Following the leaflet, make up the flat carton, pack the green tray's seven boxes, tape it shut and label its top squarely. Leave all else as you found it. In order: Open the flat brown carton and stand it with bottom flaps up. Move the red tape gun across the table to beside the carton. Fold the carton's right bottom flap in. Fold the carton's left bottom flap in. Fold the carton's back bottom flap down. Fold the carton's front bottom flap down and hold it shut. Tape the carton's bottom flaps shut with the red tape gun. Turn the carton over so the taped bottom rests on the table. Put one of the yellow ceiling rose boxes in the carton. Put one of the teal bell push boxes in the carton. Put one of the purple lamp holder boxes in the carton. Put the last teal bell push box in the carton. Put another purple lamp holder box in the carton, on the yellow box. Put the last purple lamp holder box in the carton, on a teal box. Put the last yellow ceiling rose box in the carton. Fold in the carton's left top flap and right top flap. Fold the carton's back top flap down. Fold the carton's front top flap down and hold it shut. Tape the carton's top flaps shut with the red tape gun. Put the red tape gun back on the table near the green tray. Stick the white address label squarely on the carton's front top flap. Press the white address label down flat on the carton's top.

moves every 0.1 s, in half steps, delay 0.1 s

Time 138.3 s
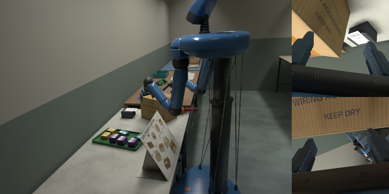C518 R541659768431539438568504427094e616648733 L492657711497579561403513478094e545655633

R501534501500496497500 L493528507523552497500
R500534500500496497500 L499534510524550498500
R499534499500496497500 L503538511527550498500
R500534500500496497500 L509540514528550500500
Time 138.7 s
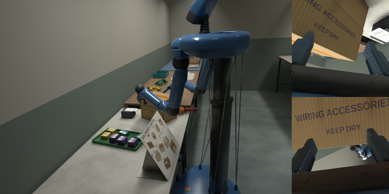C518 R541667768434540436570502429094e615648734 L491664713524567571403515519094e541654633

R501534499500496497500 L513540515528548500500
R501532499500496497500 L514542517530546498500
R500532497500496497500 L516542518530544498500
R497532494 L518538518531540500500
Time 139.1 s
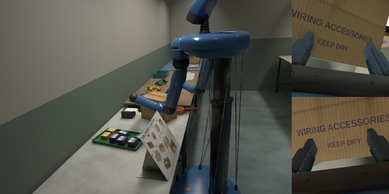C518 R541674768437541434573501431094e614647735 L494674717551550570417508555094e534652636

R494528492499498499500 L518534515528534500500
R496516493 L511520508517520500500
R499504499500498500500
hold
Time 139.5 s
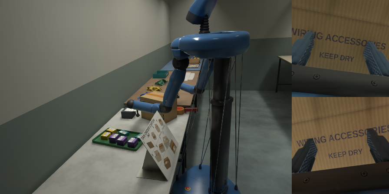C518 R540678767438540433574500432094e614647736 L496678719562540567427500568094e529650639

hold
R491514492490500510500 L509514506510500490500
R484528485479498518500 L514528511520498480500
R482528482477498520500 L513530513521498479500
